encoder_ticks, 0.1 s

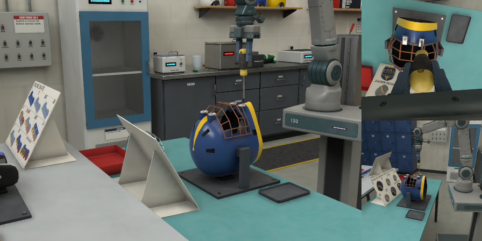R joints 11 5 -7 103 0 71 163, 457 -127 1221, 0 -1 -100, 2 100 -1, 31. Torso joints 596. Base. Camera 1719 821 1331, -68 -70 -22, -71 70 -1
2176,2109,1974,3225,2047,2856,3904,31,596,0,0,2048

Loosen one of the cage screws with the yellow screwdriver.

2179,2110,1972,3232,2047,2848,3899,21,596,0,0,2048
